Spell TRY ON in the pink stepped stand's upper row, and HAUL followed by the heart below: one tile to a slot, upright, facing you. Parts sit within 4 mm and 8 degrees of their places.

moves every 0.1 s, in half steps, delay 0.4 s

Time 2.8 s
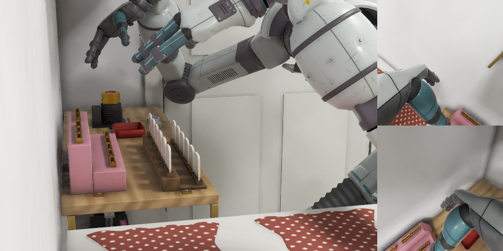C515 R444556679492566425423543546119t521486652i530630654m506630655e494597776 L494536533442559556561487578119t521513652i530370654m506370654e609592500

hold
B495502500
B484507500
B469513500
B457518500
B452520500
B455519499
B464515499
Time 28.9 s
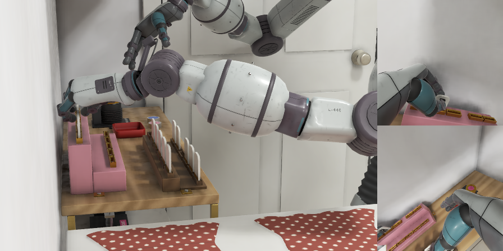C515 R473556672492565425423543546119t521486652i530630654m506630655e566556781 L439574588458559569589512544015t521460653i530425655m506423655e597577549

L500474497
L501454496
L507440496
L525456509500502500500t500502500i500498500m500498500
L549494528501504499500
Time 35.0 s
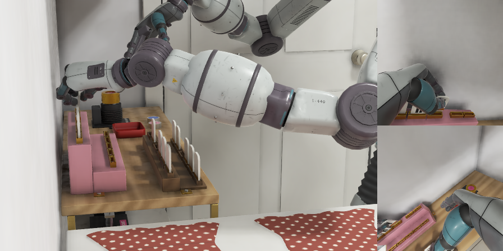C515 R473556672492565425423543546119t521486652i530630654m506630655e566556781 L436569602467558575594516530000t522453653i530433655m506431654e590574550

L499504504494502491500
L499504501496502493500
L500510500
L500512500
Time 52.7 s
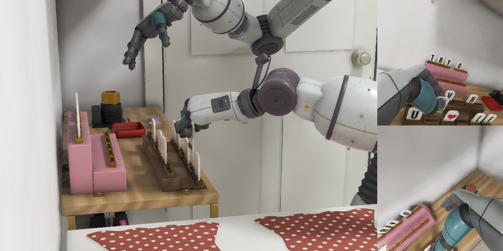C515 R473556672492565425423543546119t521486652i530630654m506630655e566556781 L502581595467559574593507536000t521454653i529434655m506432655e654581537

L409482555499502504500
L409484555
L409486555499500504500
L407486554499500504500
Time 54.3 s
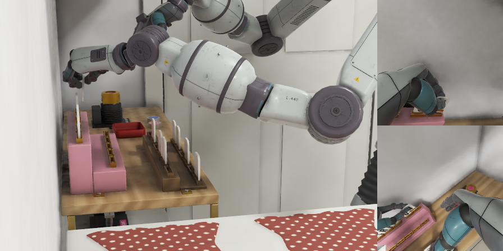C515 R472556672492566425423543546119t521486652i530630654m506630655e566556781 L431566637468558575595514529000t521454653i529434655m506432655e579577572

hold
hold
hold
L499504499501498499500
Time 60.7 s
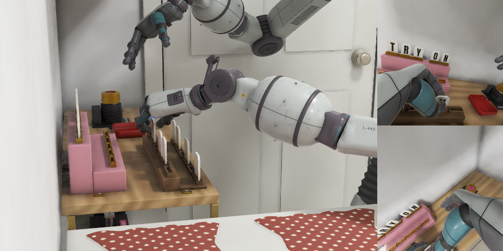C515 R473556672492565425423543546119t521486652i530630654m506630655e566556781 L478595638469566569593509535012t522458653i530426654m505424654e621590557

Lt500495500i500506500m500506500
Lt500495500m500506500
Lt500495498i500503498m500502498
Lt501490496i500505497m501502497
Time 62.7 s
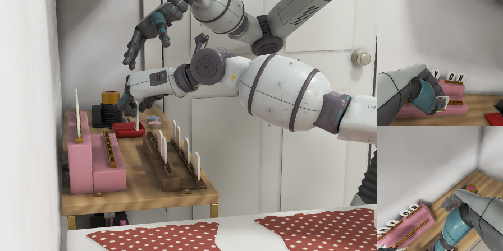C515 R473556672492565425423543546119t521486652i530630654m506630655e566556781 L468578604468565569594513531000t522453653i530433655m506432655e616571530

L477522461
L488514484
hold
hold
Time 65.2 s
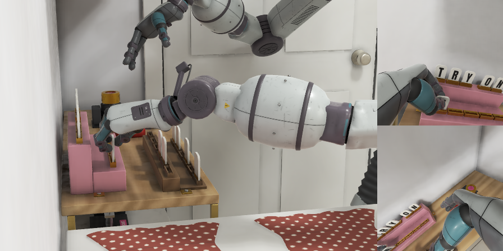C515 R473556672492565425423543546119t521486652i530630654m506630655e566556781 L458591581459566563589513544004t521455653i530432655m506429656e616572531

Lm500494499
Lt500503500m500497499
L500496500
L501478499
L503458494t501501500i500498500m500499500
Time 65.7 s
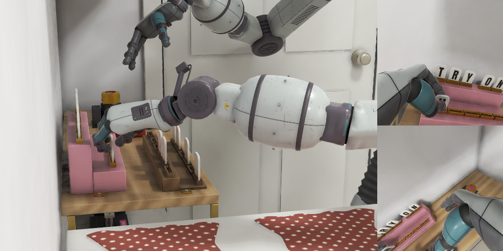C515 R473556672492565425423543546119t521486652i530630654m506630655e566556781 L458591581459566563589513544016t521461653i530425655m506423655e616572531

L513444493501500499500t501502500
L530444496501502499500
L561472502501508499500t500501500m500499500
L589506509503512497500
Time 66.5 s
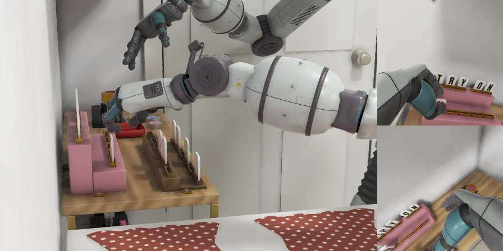C515 R473556672492565425423544546119t521486652i530630654m506630655e566556781 L471581581463566565591511541021t522463653i530422655m506421654e625567523

L525508503
hold
hold
hold
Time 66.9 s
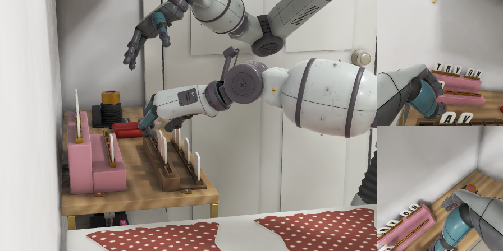C515 R473556672492565425423544546119t521486652i530630654m506630655e566557781 L488584583468566568593509535021t522463653i530422655m506421654e639562516

L498510510
L497520520
L495530527
L495534530
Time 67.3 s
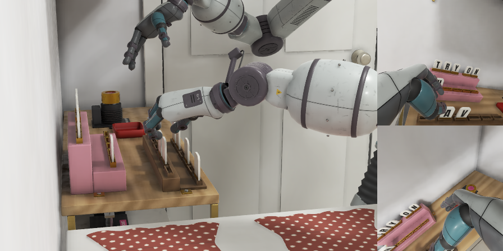C515 R473556672492565425423543546119t521486652i530630654m506630655e566556781 L489584583469566569594508534021t522463653i530422655m506421654e639561515

L497532525
L497526517t500499500i500502500m500502500
L497520511i500501500m500501500
L498518510t500495499i500503499m500501499
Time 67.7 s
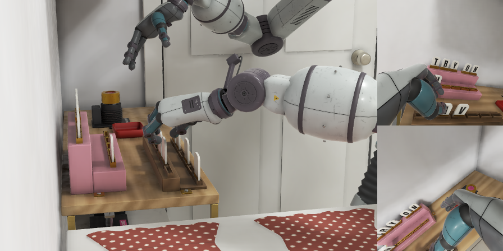C515 R473556672492565425423543546119t521486652i530630654m506630655e566557781 L488590588469566569594508534021t522463653i530422655m506421654e638566520

L500512506t500499500i500502500m500501500
Li500501500
Lt500496499i500503499m500502500
Lt500501500i500501500m500501500
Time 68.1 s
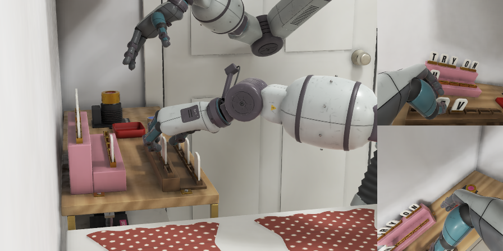C515 R473556672492565425423543546119t521486652i530630654m506630655e566556781 L487595591469565569594508534018t522461653i530423654m506422654e638570523

Lt500497500i500504500m500504500
Li500502501m500504500
Li500504500m500505500
Lt500497500i500505500m500505500
Li500505500m500505500
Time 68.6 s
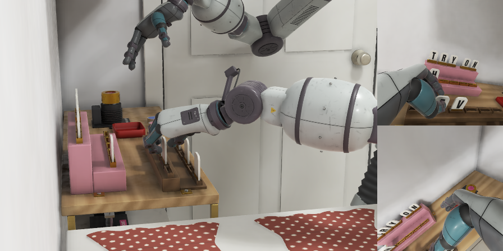C515 R473556672492565425423543546119t521486652i530630654m506630655e566556781 L487595592469566569594508534013t522459653i530426654m506425654e638570523

Lt500497500i500505500m500505500
Lt499499501i500504500m500501500
Lt500496499i500503499m500501499
Lt501491497i500505497m500502498
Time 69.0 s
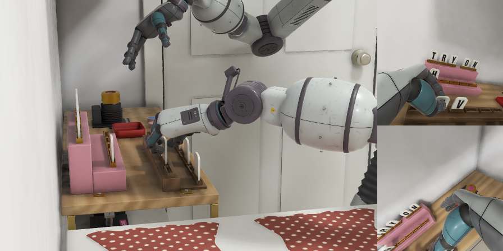C515 R473556672492565425423543546119t521486652i530630654m506630655e566557781 L487595592469566569594508534004t522456653i530432655m506431655e638570523

L500498500t501486495i500507497m501504498
L500482500t501488496i500507497
L497462500t501488496i499508497m500505498
L491440503i499509497
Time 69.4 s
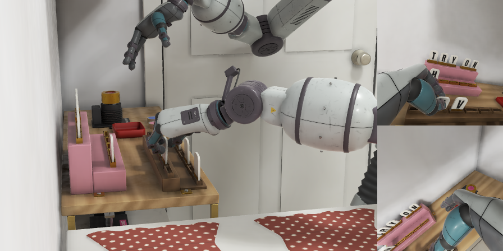C515 R473556672492565425423543546119t521486652i530630654m506630655e566557781 L487595592469566569594508534002t522455653i530434654m505432654e638570523

L482428504m500505498
L450442506499502504500
L421466510497504506500
L406482512498506507500
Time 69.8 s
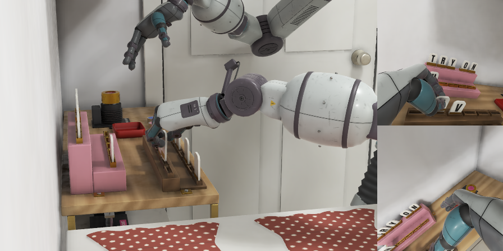C515 R473556672492565425423543546119t521486652i530630654m506630655e566557781 L487588592469565569594509534000t522454653i530434654m505433654e636569522

L406488512498506507500
L416508508498504507500
L432524504
L458534502500500503500
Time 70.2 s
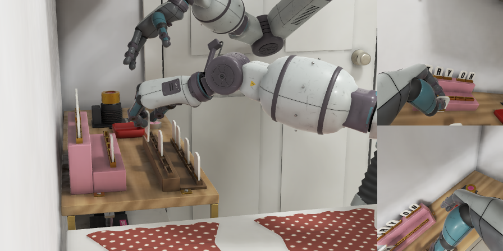C515 R473556672492566425423543546119t521486652i530630654m506630655e566557781 L472579594469565569594512531000t522454653i530434654m506433654e622568524

L477532500
L493522498
hold
hold
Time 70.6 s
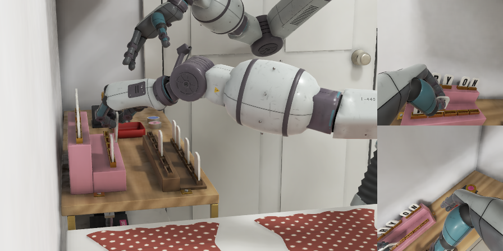C515 R473556672492566425423543546119t521486652i530630654m506630655e566557781 L457582595469565569595515529000t522454653i530434654m506433654e609568529

hold
L499508499
L497512500503498497500
L497516500
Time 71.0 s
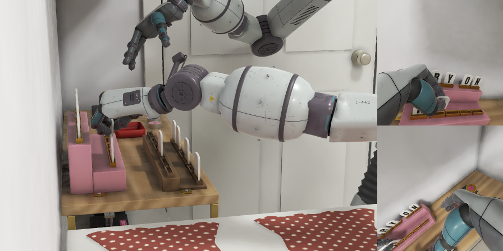C515 R473556672492565425423543546119t521486652i530630654m506630655e566556781 L456585595468565569594516529000t522454653i530434654m506433654e609569530

L499518499501498499500e500500500
L500516500500494497500
L501512501501486496500
L501510504501478496500
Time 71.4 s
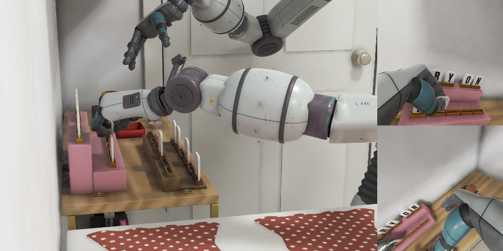C515 R473556672492565425423543546119t521486652i530630654m506630655e566557781 L456587595468564570594514530000t522454653i530434654m506433654e608570531

L501508504501474496500
L500506503500480497500
hold
L500502500
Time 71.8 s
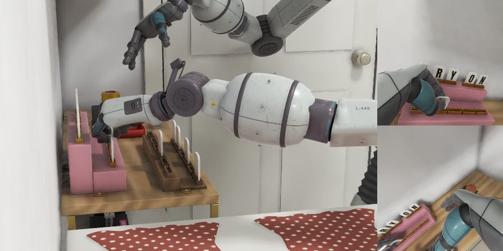C515 R473556672492565425423543546119t521486652i530630654m506630655e566556781 L455590595463564567591511539001t521454653i530435654m506432654e610575536

hold
Lt502491497i500505498m500505498
Lt501497499i500502499m500502499
Lt500501500i500499500m500499500
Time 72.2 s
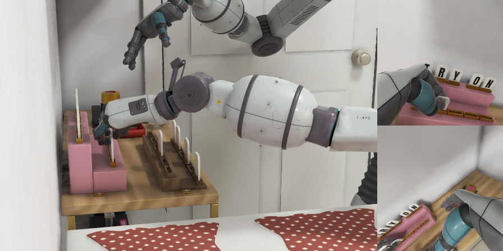C515 R473556672492565425423543546119t521486652i530630654m506630655e566556781 L455591595459565564588510547001t521454653i530435654m506431655e612579542

hold
Lt500501500i500499500m500499500
Lt500501500i500499500
Lt500503500i500497500m500497500
Lt500507500i500492500m500493499
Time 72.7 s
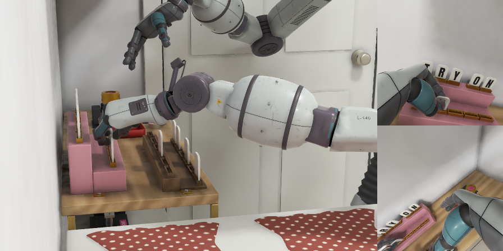C515 R473556672492565425423543546119t521486652i530630654m506630655e566557781 L455591595458565564588510547004t521456653i530433655m506429655e612579542

Li500492500
Lt500503500i500494500m500497499
L500496500t501499500i500497500
L500480497m500501500
L500462494t500501500i500497500m500498500
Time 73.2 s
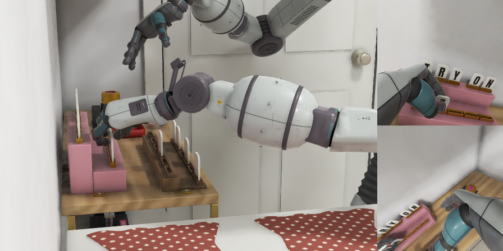C515 R473556672492565425423543546119t521486652i530630654m506630655e566557781 L455591595458565564588510547016t521462653i530426654m505423654e612579542

L507444490i500498500
L519440485e505478468
L546460475500504500500
L574488465501508499500
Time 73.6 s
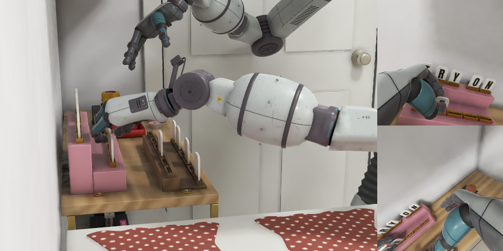C515 R473556672492565425423543546119t521486652i530630654m506630655e566556781 L455586595458564564588510547018t521461653i530423654m505423654e612579541

L591506459500510497500
L593506458500510500500
L593508458501510499500
L594510459500510497500
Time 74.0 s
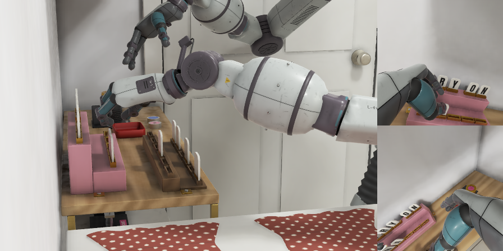C515 R472556672492565425423544546119t521486652i530630654m506630655e566556781 L465579590460565565589510545021t521463653i530422654m505421654e619574532

L594510459500512497500
L591516459500512497500
L583528462
L573542469
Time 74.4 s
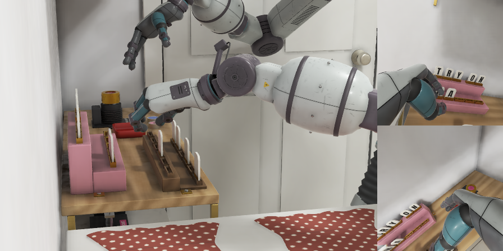C515 R473556672492565425423544546119t521486652i530630654m506630655e566556781 L485580580465566567592510539021t521463653i530422654m505421654e638565518

L553542480
L533532488
L516518493
hold
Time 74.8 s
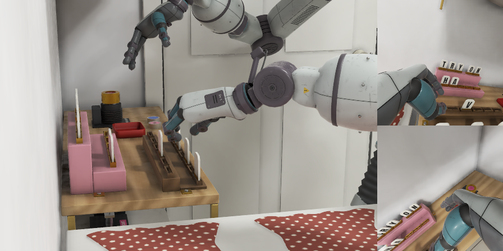C515 R473556672492565425423544546119t521486652i530630654m506630655e566556781 L504586573468566568593509535021t521463653i530422654m505421654e655552508

hold
hold
L497510508
L495522518
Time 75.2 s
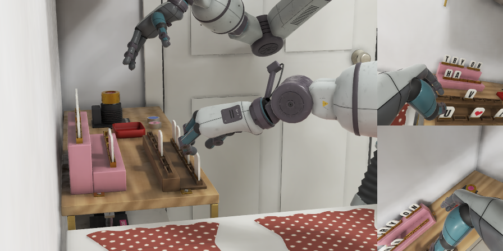C515 R473556672492565425423543546119t521486652i530630654m506630655e566556781 L508590571469566568593508535021t521463653i530422654m505421654e659549507

L495532527
L495534530
L497532525
L497526517i500501500m500501500
L500522511t500496500i500503500m500504500
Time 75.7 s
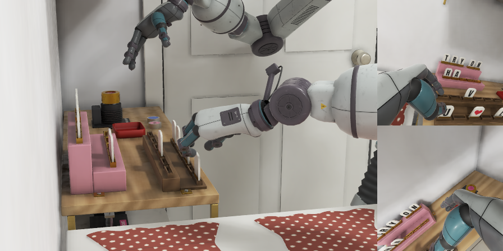C515 R473556672492566425423543546119t521486652i530630654m506630655e566556781 L507593573469566568594508534021t521463653i530422654m505421654e658554510

L500520508t501497500i500502500m501500500
L500512506t500501500m500500501
Lt500499500i500501500m500502500
Lt500497500i500503500m500502500
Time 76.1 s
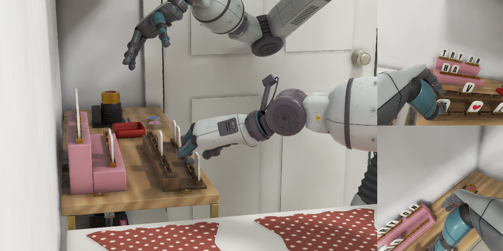C515 R473556672492565425423543546119t521486652i530630654m506630655e566556781 L506600578469566568593508534021t521463653i530422654m505421654e658559514

Lt500500501i500501500
Lt500498500i500503500m500503500
Lt500496500i500505500m500505500
Lt500495500
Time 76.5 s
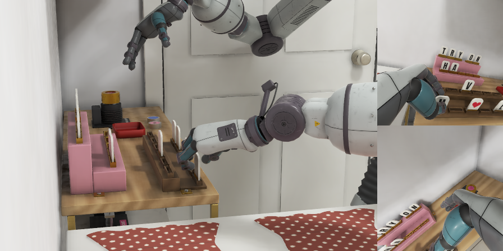C515 R473556672492565425423543546119t521486652i530630654m506630655e566556781 L506602579469566568593508535017t521461653i530424654m506424654e658561515

Lt500496500i500505500m500505500
Lt500496500i500505500m500505500
Lt500496500i500505500m500505500
Lt500498499i500502499m500500499
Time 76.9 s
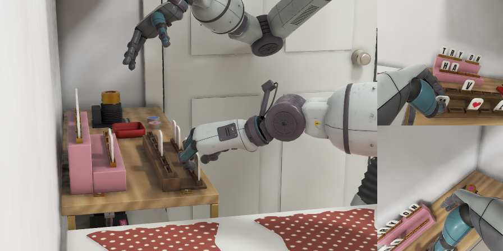C515 R473556672492565425423543546119t521486652i530630654m506630655e566556781 L506602579469566568593508535009t521457653i530429655m506428654e658561515

Lt501493498i500504498m500501499
Lt501488496i500507497m500503498
L500496500t501486496i499508497m500504498
L499480499i499509497m500505498
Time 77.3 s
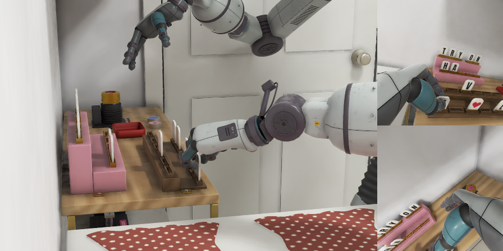C515 R473556672492565425423543546119t521486652i530630654m506630655e566556781 L506602579469566568593508535002t521455654i530433655m506432655e658560515

L499458499t501487496
L499430501
L497410503
L484402510e475478480
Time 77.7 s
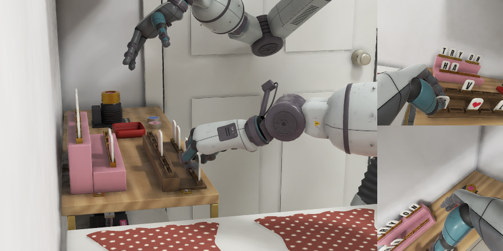C515 R473556672492565425423543546119t521486652i530630654m506630655e566556781 L506601579469566568593508535001t521453653i530433654m506431654e658560515

L469410519
L441440534500502503500
L420474547501504504500
L409496552500504506500
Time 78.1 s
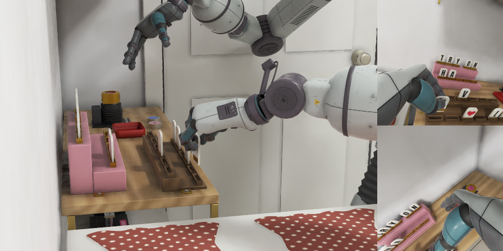C515 R473556672492565425423543546119t521486652i530630654m506630655e566556781 L506585579469566568593508535000t521453653i529433655m505432654e656556511

L407504554
L409508555499502504500
L410510554499502504500
L410510554499502504500
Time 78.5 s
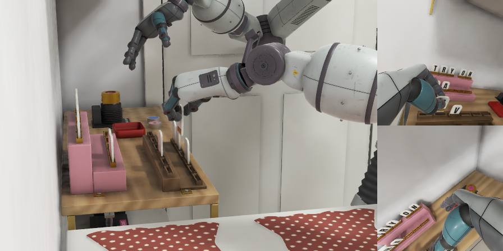C515 R473556672492566425423543547119t521486652i530630654m506630655e566556781 L492574588469565569594510533000t521453653i529433655m505432654e638564517

L410512554499502504500
L416524545499500504500
L429540536499500504500
L452544522
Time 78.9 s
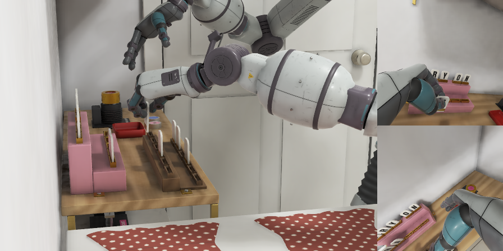C515 R473556672492566425423543547119t521486652i530630654m506630655e566556781 L472575599469565569594513530000t521453653i529433655m505432654e617571529

L474538508
L492524500
L500510497
hold
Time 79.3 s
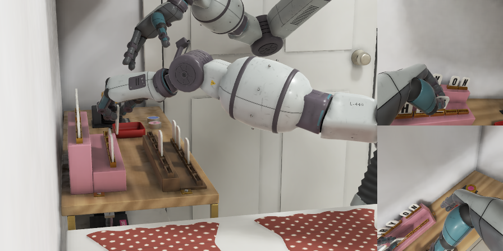C515 R472556672492566425423543547119t521486652i530630654m506630655e566556781 L455581609469565569595515528000t521453653i529433655m505432654e604574539

hold
L499506501
L497512500503500500500
L499516499504500499500
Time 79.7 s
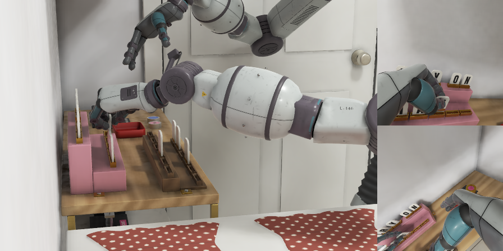C515 R473556672492565425423543546119t521486652i530630654m506630655e566556781 L453585609468565569594516529000t521453653i529433655m505432654e604575541

L500518500503498497500
L501516501500492497500
L500512503499486496500e509522527
L500508503500478494500
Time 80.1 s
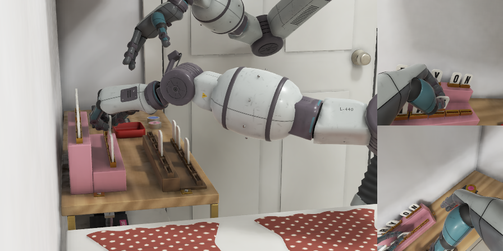C515 R473556672492565425423543546119t521486652i530630654m506630655e566556781 L453587609468564570594515529000t521453653i529433655m505432654e604575541

L501508501501474496500
L503508503500482497500
hold
L499502501500498500500
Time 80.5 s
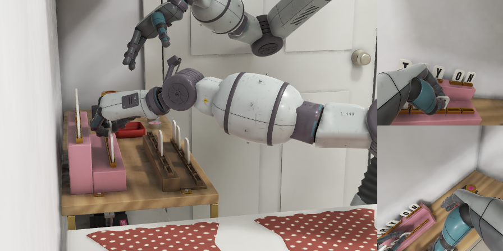C515 R473556672492565425423543546119t521486652i530630654m506630655e566556781 L453589609465565568592512536000t521453653i529433655m505432654e606580547

hold
L500502500t501490497i500506498m501505498
Lt500497499i500502499m500502499
Lt500501500i500499500m500499500
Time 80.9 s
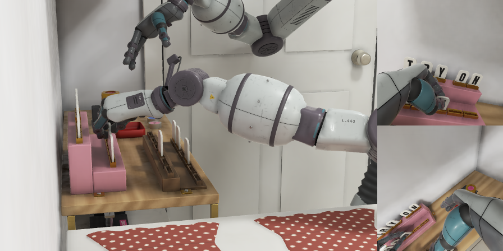C515 R473556672492565425423543546119t521486652i530630654m506630655e566556781 L453590609459565564588511546001t521453653i529434655m505430655e607584553

hold
Lt500501500m500499500
Lt500501500i500499500m500499500
Lt500503500i500497500m500497500
Lt500507500i500490500m500494500
Lt501506500i500492500
Lt501503500m500498499
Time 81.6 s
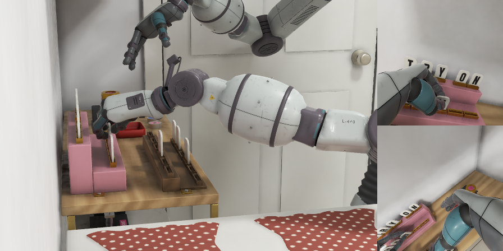C515 R473556672492565425423543546119t521486652i530630654m506630655e566556781 L453590609459565564588510546005t520455653i530432655m505428655e608584553

Li500499500
hold
L500496500
L500480497
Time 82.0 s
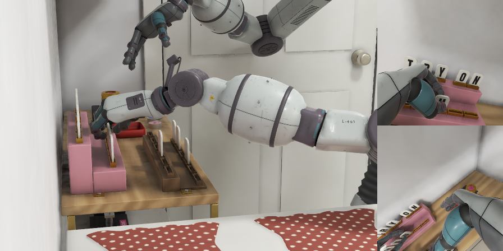C515 R473556672492565425423543546119t521486652i530630654m506630655e566556781 L453590609459565564588510546017t521461653i530423655m505423654e608584553

L501460496t500502500i500498500m500498500
L510442499
L524442507500502497500
L550466526500506497500
L576494544499510499500e547508485
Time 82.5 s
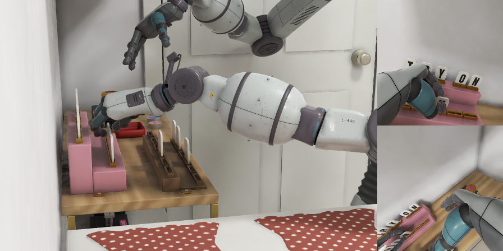C515 R473556672492565425423543546119t521486652i530630654m506630655e566556781 L453586609459565564588511546018t521461653i530423655m505423654e607583552

L590510553500510500500e561514488
L592510555501510499500e562514493
L592514555500512497500e561514494
L590516555500512497500e559512495
